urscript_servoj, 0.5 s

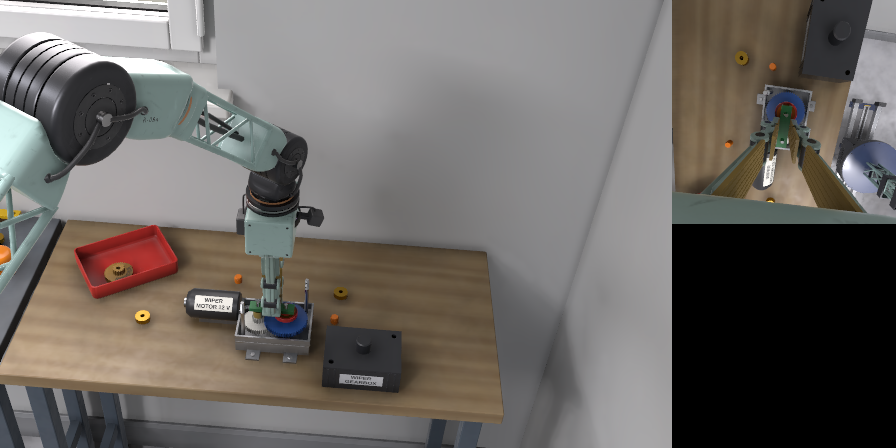R joints 31 52 81 0 47 59, 812 -473 91, 0 0 -100, -100 0 0, 19. Torso joints 143. Camera -290 -601 1237, 76 1 -65, 6 -100 5
servoj([0.5438, 0.9069, 1.4124, -0.0009, 0.8260, 1.0311])
rq_move(228)
set_torso([0.143])

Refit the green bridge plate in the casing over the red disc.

servoj([0.5438, 0.9093, 1.4131, -0.0007, 0.8223, 1.0309])
rq_move(206)
